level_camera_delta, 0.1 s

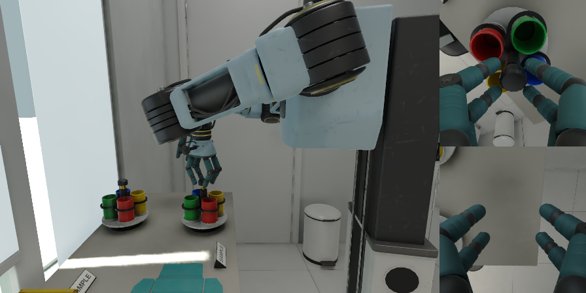R -145 218 1008, -29 96 0, 0 0 100, 57, tips 19 -37 131, 19 37 131, -19 36 131, -19 -36 131. L -57 258 791, 0 100 1, -82 0 57, 25, tips 18 21 131, 19 -21 131, -19 -21 131, -19 21 131. Base. Camera 411, 0 19 98, 100 2 0

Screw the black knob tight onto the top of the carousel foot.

R500500500500500500499t500500500i500500500m500500500r500500500 L500501500499426500500t500500500i500499500m500500500r500501500 B500500500
